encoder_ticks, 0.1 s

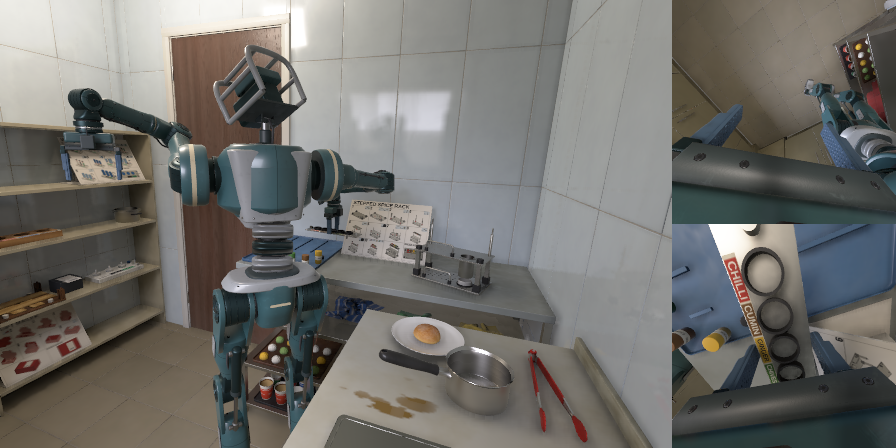R joints 64 75 -76 98 81 -80 -15, 421 -428 134, 1 -1 -100, 62 -78 1, 71. L joints 110 0 58 122 55 104 48, 154 472 425, 0 0 -100, 0 -100 0, 110. Torso joints 479. Base. Camera -1023 258 519, 88 -43 -22, -43 -90 3
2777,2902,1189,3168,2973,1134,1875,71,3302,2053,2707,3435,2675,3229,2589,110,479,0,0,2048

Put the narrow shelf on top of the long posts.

2769,3008,1204,3223,3012,1133,1843,61,3302,2053,2708,3435,2675,3229,2588,110,479,0,0,2048
